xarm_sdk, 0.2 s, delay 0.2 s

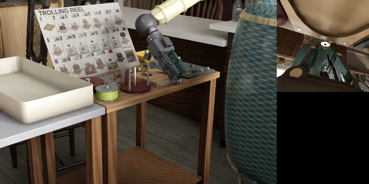R 492 -98 51, -73 7 -68, -10 -100 0, 27. Camera -363 1101 473, 62 -71 -33, -75 -66 1
arm.set_servo_cartesian([492.3, -98.1, 50.5, -179.9, 46.8, -5.5])
arm.set_gripper_position(202)

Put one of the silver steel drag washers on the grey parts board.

arm.set_servo_cartesian([510.7, -149.3, 71.8, -179.8, 46.5, -0.3])
arm.set_gripper_position(185)
